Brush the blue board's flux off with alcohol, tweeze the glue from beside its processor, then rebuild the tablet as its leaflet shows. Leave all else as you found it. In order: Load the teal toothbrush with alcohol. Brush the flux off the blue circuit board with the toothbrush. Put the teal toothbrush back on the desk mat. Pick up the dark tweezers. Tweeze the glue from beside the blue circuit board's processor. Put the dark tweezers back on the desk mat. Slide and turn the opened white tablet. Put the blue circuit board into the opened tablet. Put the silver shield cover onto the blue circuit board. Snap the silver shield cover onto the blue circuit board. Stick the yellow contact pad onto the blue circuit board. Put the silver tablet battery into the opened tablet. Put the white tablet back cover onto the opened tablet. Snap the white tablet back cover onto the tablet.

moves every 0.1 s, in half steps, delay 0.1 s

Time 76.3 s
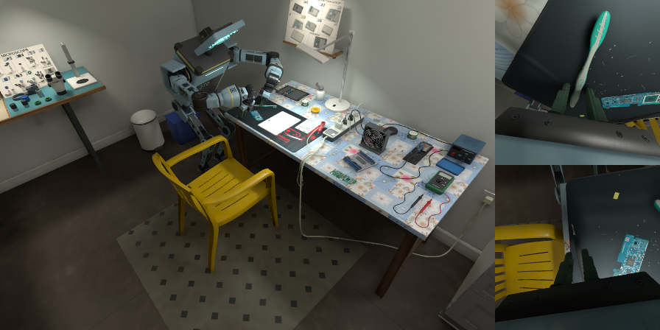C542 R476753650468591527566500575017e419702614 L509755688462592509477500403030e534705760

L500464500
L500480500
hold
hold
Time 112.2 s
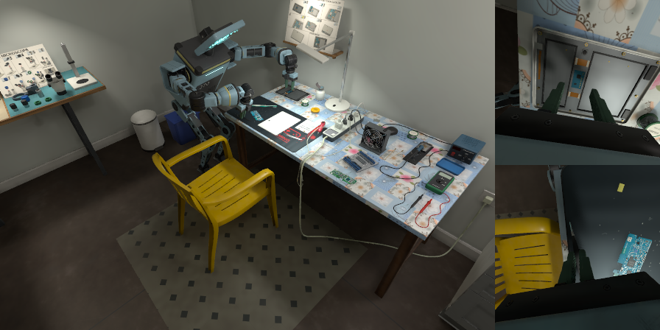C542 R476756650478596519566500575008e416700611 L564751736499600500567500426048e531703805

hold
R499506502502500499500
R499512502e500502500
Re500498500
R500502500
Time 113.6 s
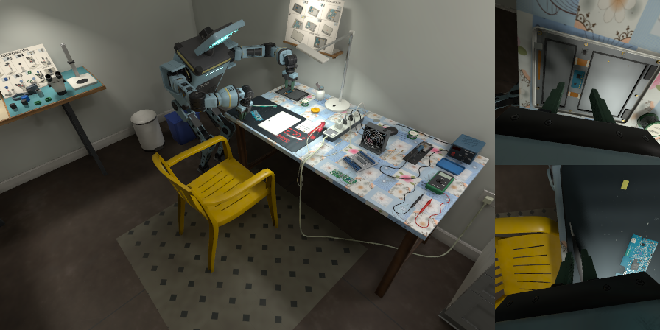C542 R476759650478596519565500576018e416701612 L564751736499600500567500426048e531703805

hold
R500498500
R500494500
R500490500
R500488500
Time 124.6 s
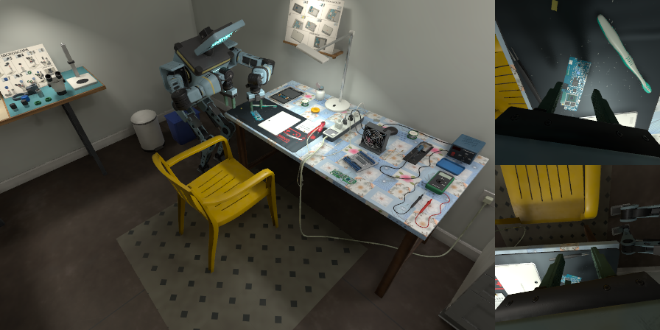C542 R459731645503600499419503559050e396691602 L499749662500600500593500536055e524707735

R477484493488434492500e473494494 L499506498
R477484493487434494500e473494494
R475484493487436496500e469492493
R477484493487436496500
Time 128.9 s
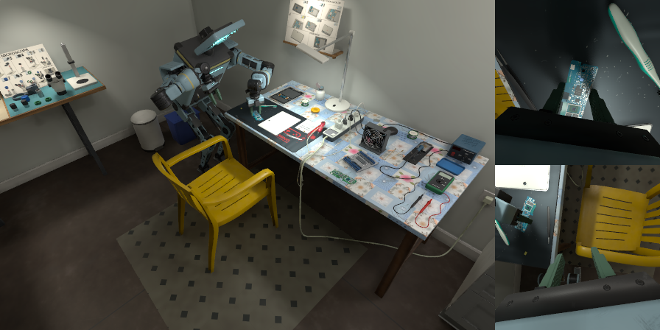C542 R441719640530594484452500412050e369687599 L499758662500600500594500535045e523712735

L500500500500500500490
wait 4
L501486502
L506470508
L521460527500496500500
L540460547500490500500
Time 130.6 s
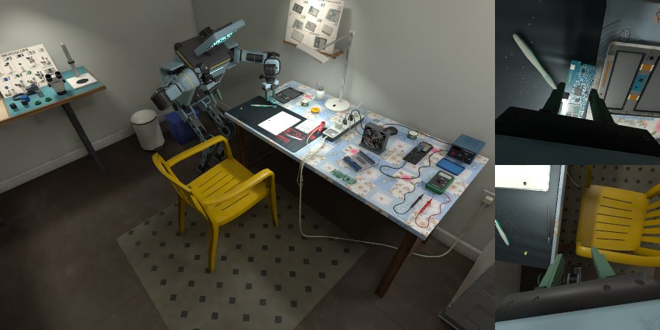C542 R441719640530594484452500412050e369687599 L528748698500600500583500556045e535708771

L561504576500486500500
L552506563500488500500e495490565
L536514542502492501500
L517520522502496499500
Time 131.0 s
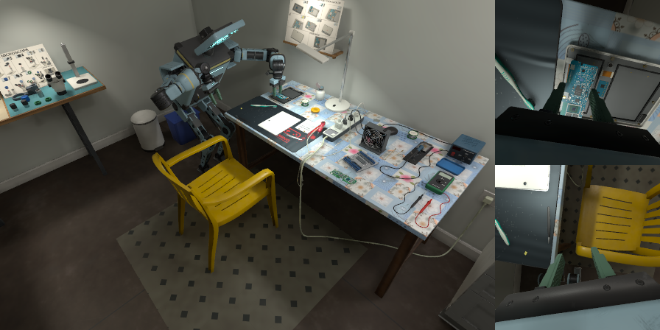C542 R441719640530594484452500412050e369687599 L541749713500600500577500564045e535707788

L506514508501498498500
L501504502
hold
hold
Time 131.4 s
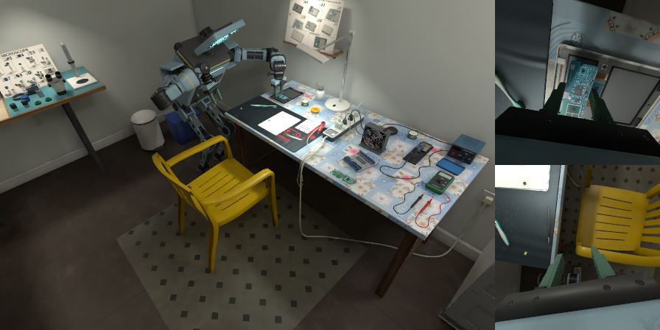C542 R441719640530594484452500412050e369687599 L542752715500600500576500565045e534708791

L501508498502500501500
L499516498
L498520499501500502500
L499516502501500502500
L500510500
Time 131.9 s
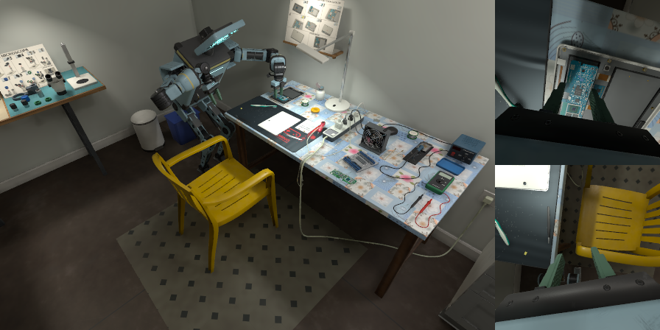C542 R441719640530594484452500412050e369687599 L542755714500600501576500565045e534709790

hold
hold
hold
L501502502
L501506502
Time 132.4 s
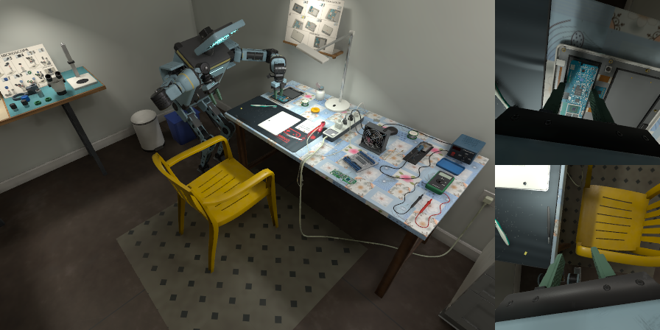C542 R441719640530594484452500412050e369687599 L542756714499600501576500565045e534709790

L501510502
L500510500
L500500500
hold
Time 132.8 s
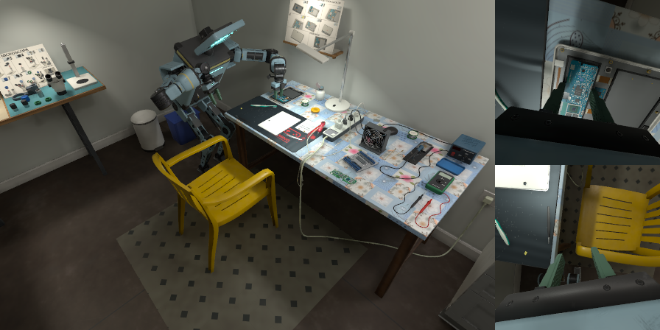C542 R441719640530594484452500412050e369687599 L542757715499600501576500565045e534710791

hold
hold
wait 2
L500500500500500500510
L500500500502500501506
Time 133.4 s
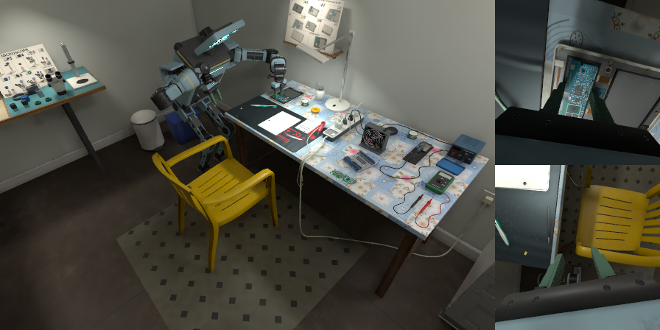C542 R441719640530594484452500412050e369687599 L542757715499600501576500565045e534710790

hold
L500494500
L500486500
L500474500
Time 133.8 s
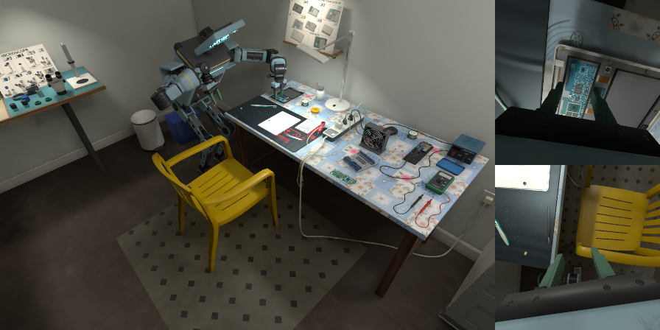C542 R441719640530594484452500412050e369687599 L542756715499600502576500565051e534710790

L500468500
L500476500
hold
L500498500
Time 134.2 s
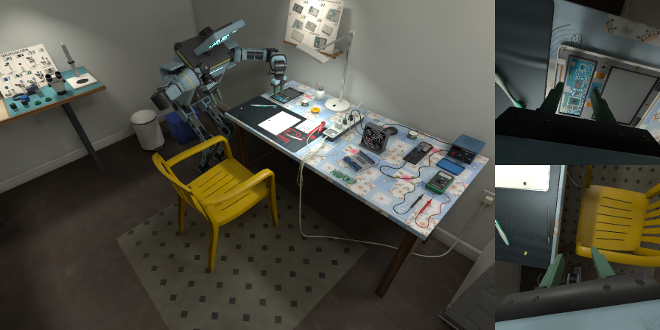C542 R441719640530594484452500412050e369687599 L542751715499600502576500565051e535708790

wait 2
R500492500e506510500 L501492498e497508497
R500474500e516514501 L501474498499500498500e492512493
R500460500498500499500e518504503 L501458498e488504490
R500452500e517494505 L500452500e489496488
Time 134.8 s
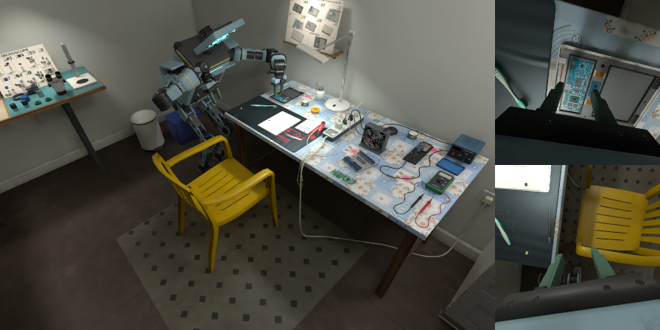C542 R441716640530594484452500412050e371689599 L542748714499600502576499565051e534709789

R500450500e517490505 L500452500e489494486
R500456500e515490504 L500458500e488494484
R501468498e508490507 L500468500e487494488
Re507502504 L498486499502500501500e489506488
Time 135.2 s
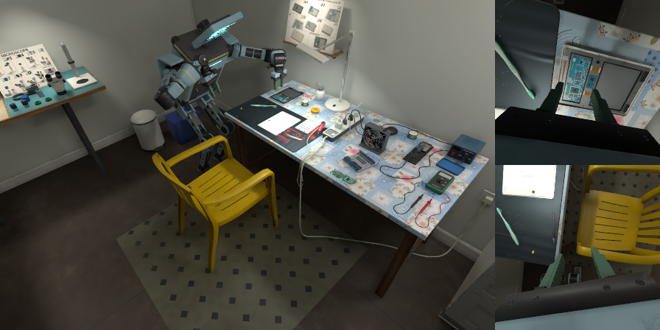C542 R441706640531594483452500412050e374687600 L542737714500600501576499565051e531708786

L498500499e492516491
Le497510497
R502498501500500500500
R500498500
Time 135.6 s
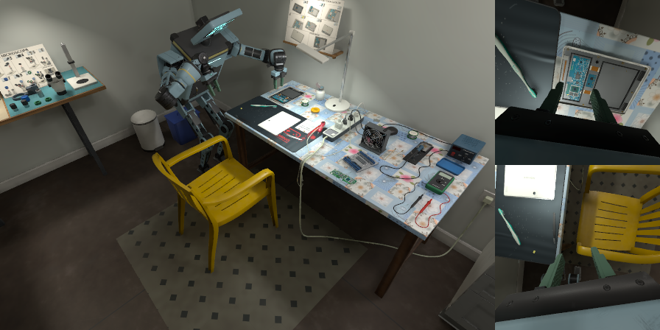C542 R441704640530594483452500412050e375687600 L542736714499600502576499565051e529709784

L500498500
L501484504499506502500e506484508
L501466511498516501500e510466515
L501436519498528501500e515442521
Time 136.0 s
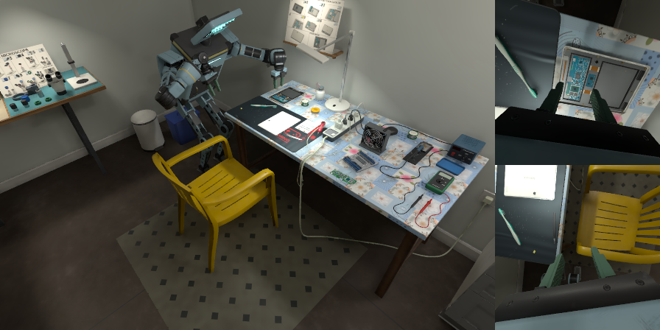C542 R441704640530594483452500412050e375687600 L542735715499600502577500563051e530708785

L501410525498538501500e517418528
L502398530498542501500e514408531
L502400530497542503500e507414527
L502420523497534503500e502432523
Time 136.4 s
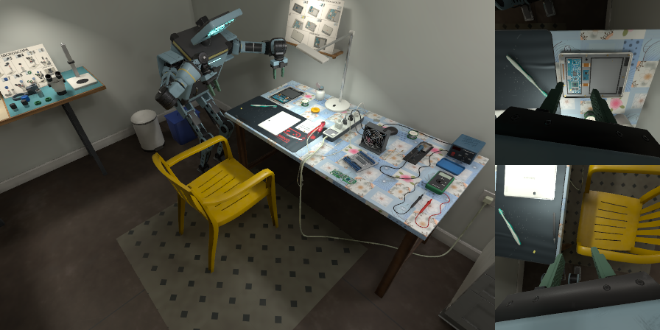C542 R441704640530594483452500412050e375687600 L542720719499600501589500545051e533692791

L502446515498522501500e499452516
L500474508499512502500e499474510
hold
hold
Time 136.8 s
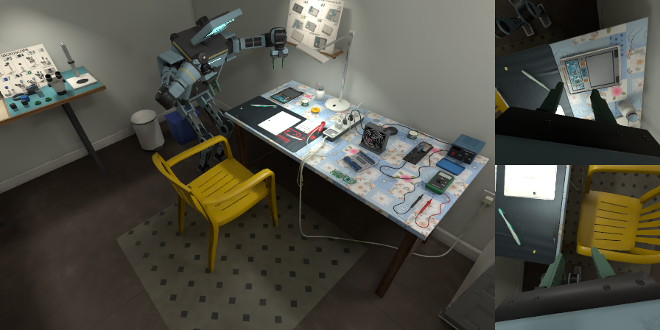C542 R441704640530594483452500412050e375687600 L542705724498600499597502523051e533681794

hold
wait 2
B500498500
B499497500
B499495500
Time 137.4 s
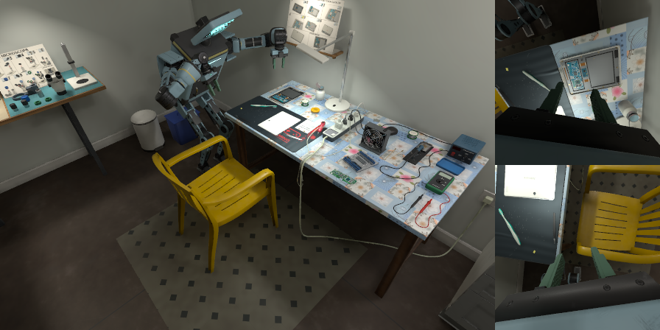C542 R441704640530594483452500412050e375687600 L542705724497600499597503523051e533681794

L500498500 B499494501
B498492501
B498491501
B498489501
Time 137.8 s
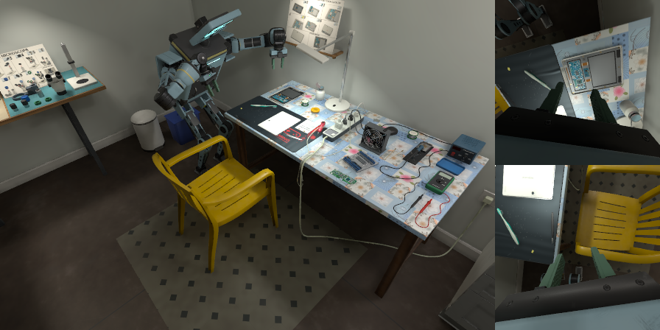C542 R439704638530594483452500412050e373687598 L540704722497600499597503523051e531681793

B498488501
B497487501
B497486501
B497484501
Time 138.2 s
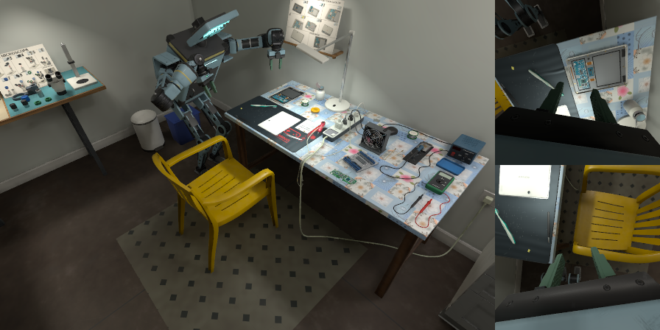C542 R435704635530594484452500412050e370687595 L536704719497600499597503524051e527681790

B497482501
B496481502
B496480502
B496479502
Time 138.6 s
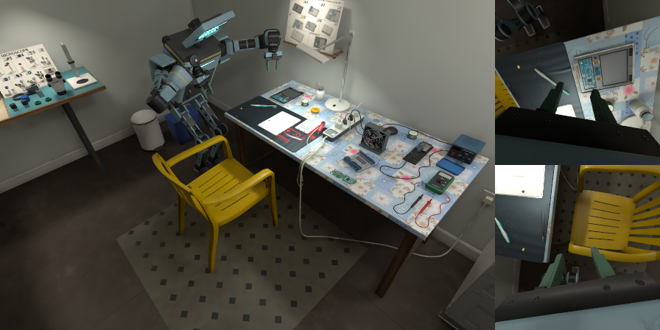C542 R430704630530594484453500412050e364687590 L530704715497600499597503524051e520681786

B495478502
B495476502
B495475502
B495474502
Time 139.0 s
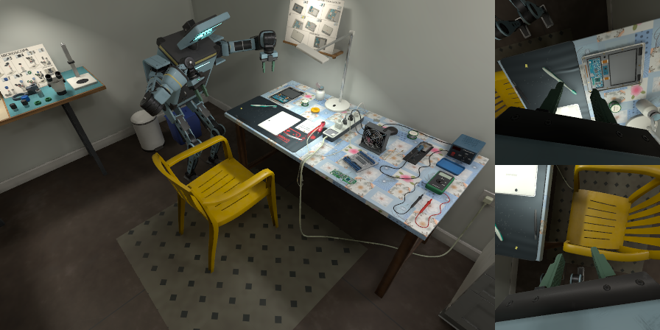C542 R424704626530594484453500412050e357687584 L524704711497600499597503524051e512681780

B495473502
B494472502
B494470502
B494469502
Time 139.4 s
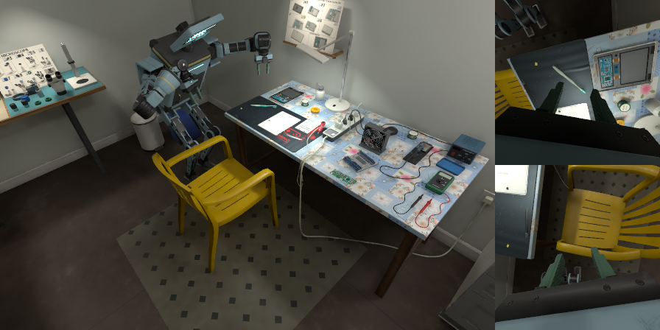C542 R414704617530594484454500411050e349687576 L513704703497600499597503525051e503681774

B494469503
B494468503
B493467503
B493466503
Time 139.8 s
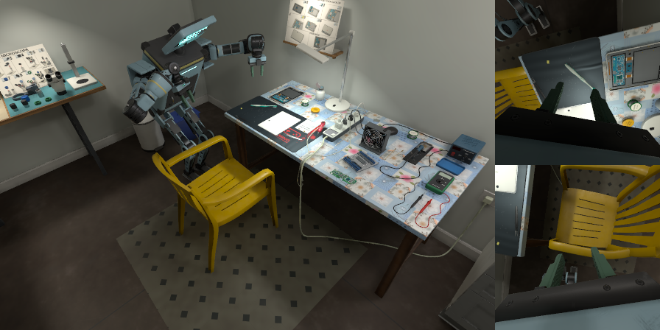C542 R404704609531594484454500411050e339687567 L503704696497600499597503526051e491681766

B493465503
B493464503
B493464503
B493463503
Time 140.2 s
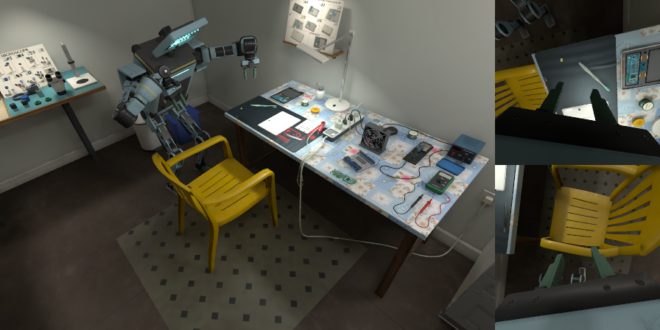C542 R393704599531594485455500411050e329687557 L491704687497600499596503527051e479681757

B492463503
B492462503
B492461503
B492461503
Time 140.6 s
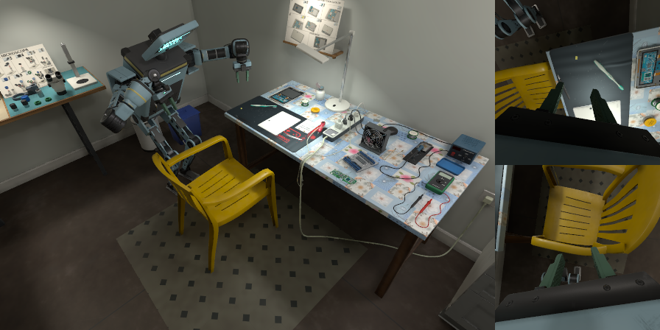C542 R381704589531594485456500410050e317687546 L478704678497600499596503528051e466681748

B492460503
B492460503
B492460503
B492460503
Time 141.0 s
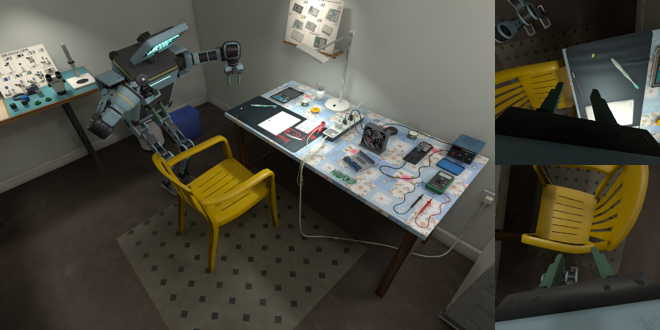C542 R369704578531594485457500410050e305687535 L465704667497600499596503529051e452681737

B492459503
B492459504
B492458504
B492459503
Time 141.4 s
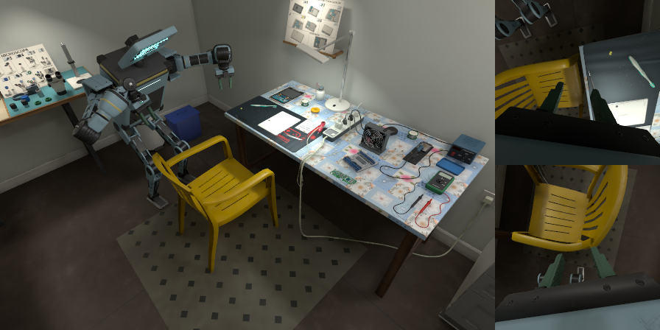C542 R356704566531594485458500409050e293687522 L451704657497600499596503529051e438681726

B492459503
B492459503
B492459504
B492459504
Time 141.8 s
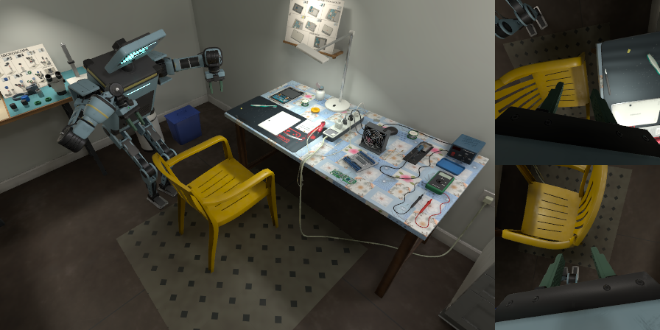C542 R344704555531594486459500409050e281687510 L438704646497600499595503530051e423681715

B492459503
B492459503
B492460503
B492460503
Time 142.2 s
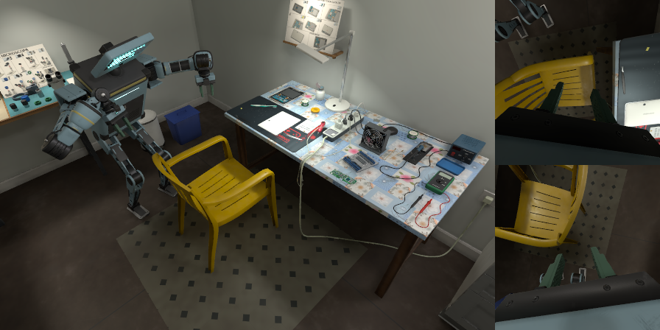C542 R331704543532594486460500409050e269687497 L425704635497600499595503531051e409681704

B492461503
B492461504
B492461503
B492462503
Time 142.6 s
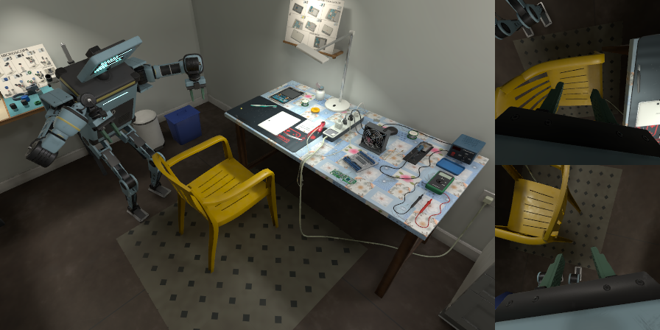C542 R319704531532594486461500408050e258687485 L412704624497600499595503532051e396681694

B493462503
B493463503
B493464503
B493465503
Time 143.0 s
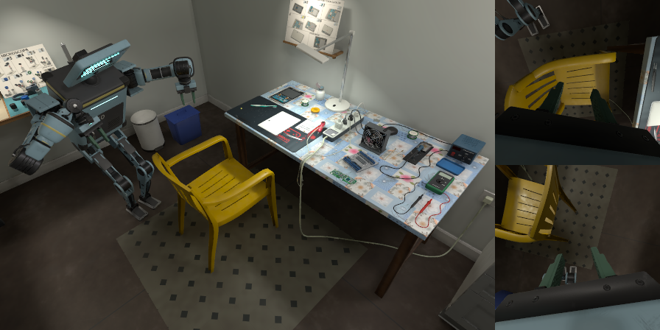C542 R308704520532594487461500408050e247687473 L400704614497600499594503533051e383681683

B493465503
B493466503
B493467503
B493468502
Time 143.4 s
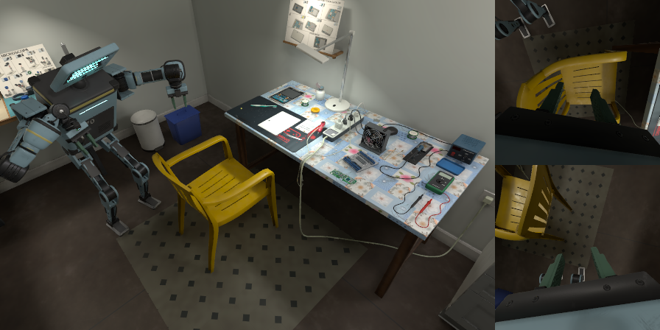C542 R299704511532594487462500407050e237687463 L390704606497600499594503534051e371681673

B494469502
B494470502
B494470503
B494471503
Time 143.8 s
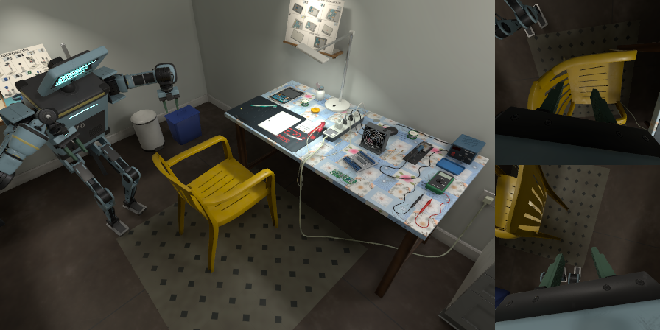C542 R289704500532594487463500407050e228687453 L379704596498600499594503535051e361681665

B495473502
B495475502
B495476502
B495476502
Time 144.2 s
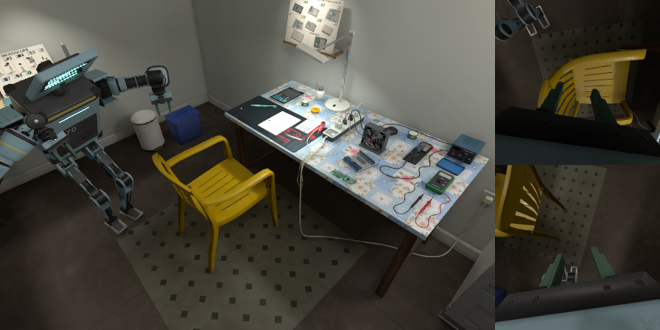C542 R281704492532594487464500407050e220687444 L370704588498600499593503535051e352681657

B496477502
B496479502
B496481501
R501500502 B496482501
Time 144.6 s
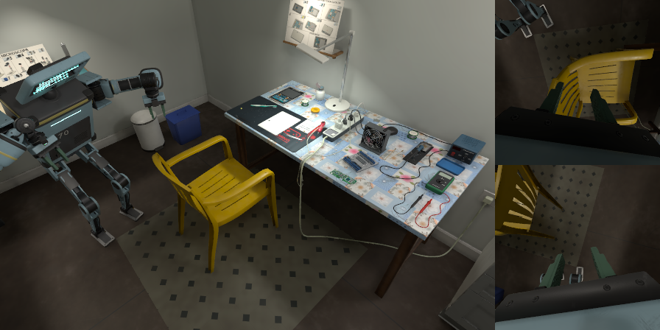C542 R274704485532594488464500407050e214687437 L363704582498600499593503536051e345681650

B497483501
B497484502
B497485501
B497487501
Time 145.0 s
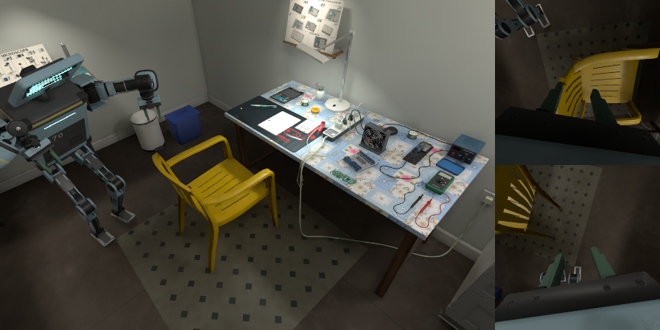C542 R269704480532594488464500407050e210687431 L358704577498600499593503536051e339681645

B498488501
B498490501
B498491501
B498493501
